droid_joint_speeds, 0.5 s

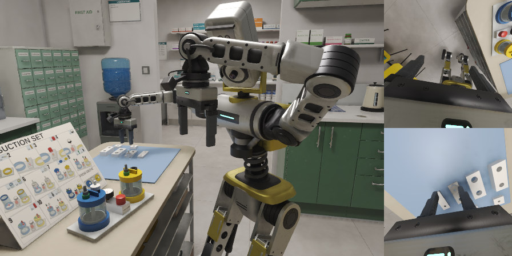R joints 82 103 -85 91 -88 87 -41, 283 -592 103, 0 0 -100, 50 -86 0, 48. L joints 140 44 -108 106 128 -98 59, 360 182 333, 0 0 -100, 0 -100 0, 110. Torso joints 423. Base. Camera 715 728 520, -51 -82 -25, -85 53 -1

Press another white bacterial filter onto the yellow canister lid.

[-0.03, 0.02, -0.14, -0.15, 0.03, -0.17, -0.18, 0.56, 0.00, 0.00, 0.00, 0.00, 0.00, 0.00, 0.00, 0.00, 0.000, 0.000, 0.000, 0.000]
